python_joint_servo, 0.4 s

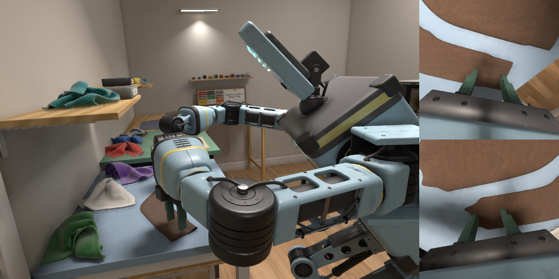R joints 137 21 -97 75 -82 89 -117, 628 -122 788, 1 -1 -100, 18 98 -1, 49. L joints 128 34 -82 96 90 -97 107, 561 161 786, 1 0 -100, -71 71 0, 49. Torso joints 218. Base. Camera 394 734 1162, 11 -96 -25, -99 -10 -5
right.servo_j([2.389, 0.374, -1.690, 1.301, -1.430, 1.548, -2.042])
right.gripper.move(0.049)
left.servo_j([2.229, 0.600, -1.439, 1.679, 1.572, -1.694, 1.863])
left.gripper.move(0.049)
torso.move(0.218)
base.move(0.000, 0.000, 0.000)

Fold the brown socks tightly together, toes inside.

right.servo_j([2.386, 0.375, -1.690, 1.302, -1.433, 1.544, -2.043])
left.servo_j([2.227, 0.600, -1.440, 1.679, 1.570, -1.692, 1.863])
